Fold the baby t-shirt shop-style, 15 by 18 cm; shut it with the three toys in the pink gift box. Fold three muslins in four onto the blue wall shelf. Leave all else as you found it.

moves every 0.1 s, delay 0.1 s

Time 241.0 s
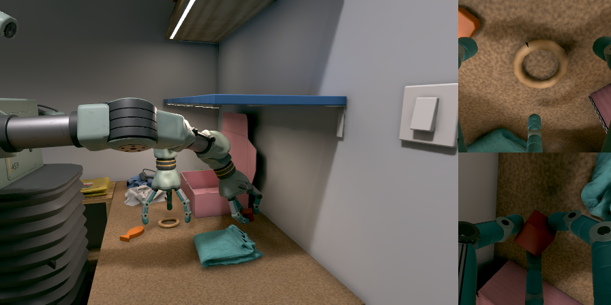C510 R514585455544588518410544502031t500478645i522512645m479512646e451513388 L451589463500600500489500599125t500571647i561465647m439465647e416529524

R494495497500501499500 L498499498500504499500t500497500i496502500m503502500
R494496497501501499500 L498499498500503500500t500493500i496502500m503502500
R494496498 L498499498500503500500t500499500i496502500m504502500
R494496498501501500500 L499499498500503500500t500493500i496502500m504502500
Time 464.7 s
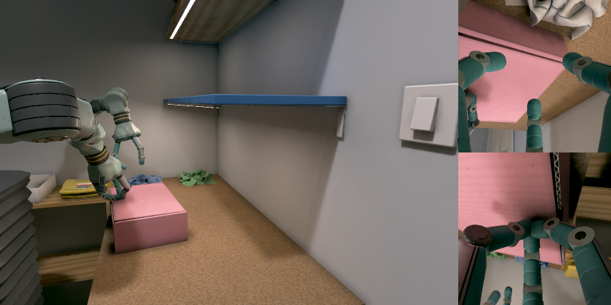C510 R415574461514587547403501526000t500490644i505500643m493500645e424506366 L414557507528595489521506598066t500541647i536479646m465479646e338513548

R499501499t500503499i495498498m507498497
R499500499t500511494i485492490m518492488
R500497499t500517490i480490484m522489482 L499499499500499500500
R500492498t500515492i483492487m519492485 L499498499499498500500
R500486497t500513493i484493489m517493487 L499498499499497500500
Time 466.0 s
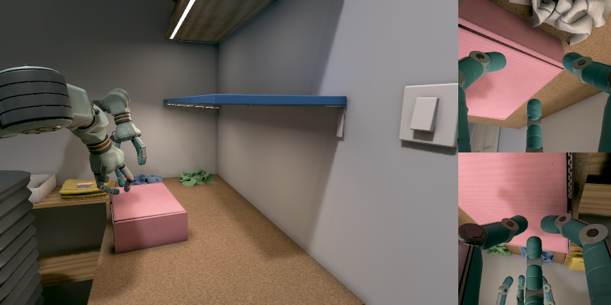C510 R419565456513587548404498528019t500482646i515508646m485508646e424502360 L414558508528595486509512599066t500541647i536479646m465479646e336514549

R519495480502508507500t500496500i504503500m496503500 L497503503492494500500
R521495479502508508500t500497500i503502500 L498503503491495500500
R522495478502509508500t500495500i504503500m496502500e499504477 L497504504490495501500
R523496477502510509500m497502500 L497504504490495501500
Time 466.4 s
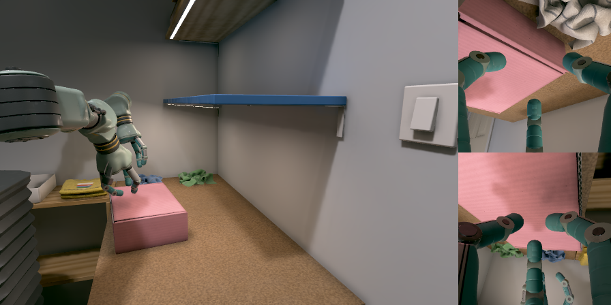C510 R426564449509587549408489537029t500477647i519511646m480511646e424504350 L413559509528593478501522597066t500541647i536479646m465479646e333517550

R523497476502511509500t500495500i505503500m496503500 L497506504491494501500
R523497476502511510500 L498505503491494501500
R522498476502511510500t500495500i505502500m495503500 L498505503491494501500
R520498477502511511500 L498506503491494501500
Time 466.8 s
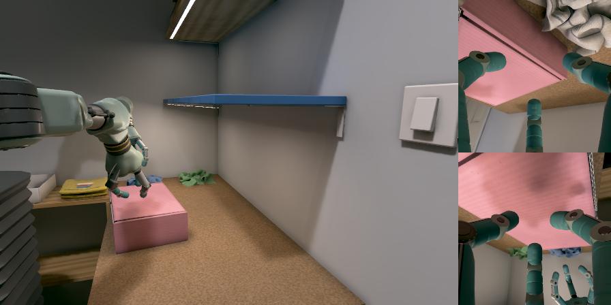C510 R436563440505586550417475550040t500472647i524514647m476514646e423507339 L412562511529590467493536593066t500541647i536479646m465479646e328521551

R518499478502511510500t500495500i504502500m495502500 L498507503493494501500
R517501478502511511500i503502500 L498507502493494502500
R516505478501512511500t500496500i504503500m496502500 L498507501494494502500
R516509478501513512500t500497500m497502500 L498509501494493502500
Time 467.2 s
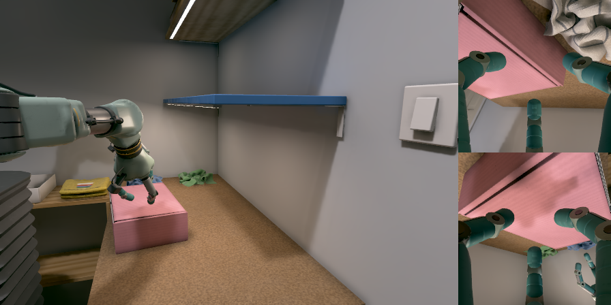C510 R443563433501586552428465560050t500467647i528516647m471516647e422510334 L412564512530587461486544589066t500541647i536479646m465479646e326522552

R515512478501513513500t500496500i504503500m496503500 L498511501494493502500
R514515478501513514500m497502500 L498512501494493502500
R512515479501513514500t500496500i504502500m496502500 L498511501495494501500
R511514482501512512500t500496500 L498510500496494501500
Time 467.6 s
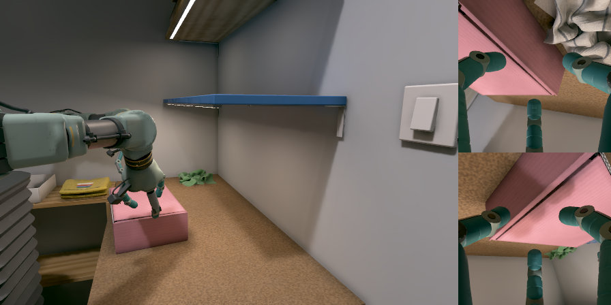C510 R449568424495585553446453570059t500463647i532519647m467519647e421515329 L411569512531585457477551583066t500541647i536479646m465479646e324525552

R508510486501509509500m498501500 L498507500497496501500
R504507491500506506500t500499500 L499504500498497501500
R501503495
hold
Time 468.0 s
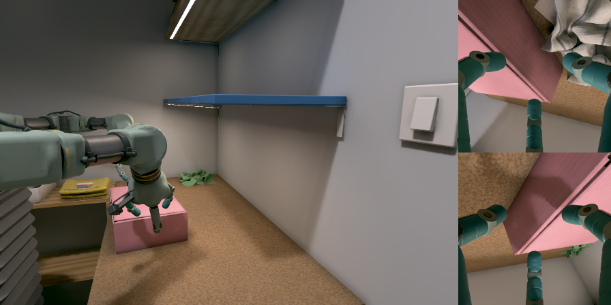C510 R452572419491583555462446575065t500459647i535520647m465520647e421519326 L411572513532583455471554579066t500541647i536479646m465479646e322526552

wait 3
R499498499 L499498498
hold
hold
L499498499
hold
hold
R498505500496500498500 L500503498505500501500
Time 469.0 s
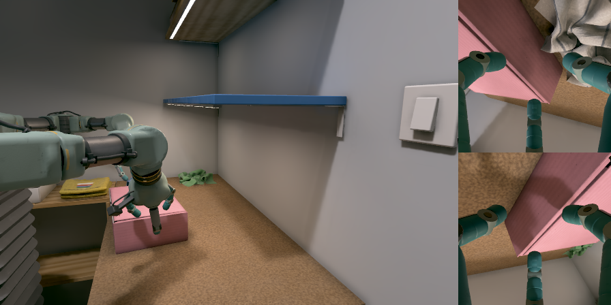C510 R452572419491583555463446576065t500459647i535520647m465520647e421519326 L411572513532583455470554579066t500541647i536479646m465479646e322526552

R498510501492500495500 L500509496510500502500
R498514502489500493500 L501513495513499503500
R499514502488500492500 L501513495513499503500
R498514502488500492500 L502512495513499503500
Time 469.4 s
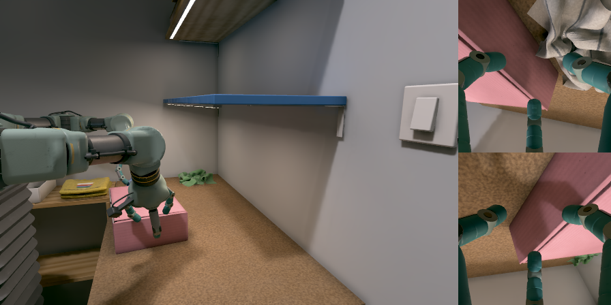C510 R452576419495588547461454580065t500459647i535520647m465520647e421517329 L411576512531588464469545584066t500541647i536479646m465479646e325526552

R498513502489500493500 L501512496513500503500
R499508501493500495500 L500508497
R499504500 L500502498504500501500
hold
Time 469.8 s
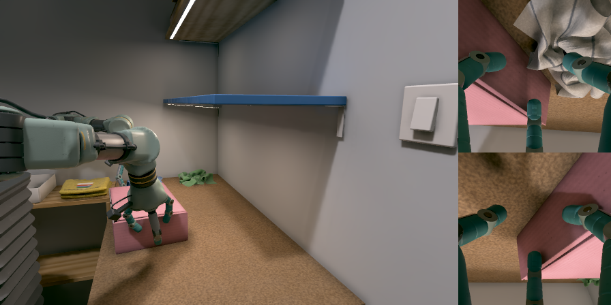C510 R452582420503594534457470585065t500459647i535520647m465520647e423514335 L412581512528594478467531589066t500541647i536479646m465479646e330526551

L499498498
hold
hold
hold
L499499499
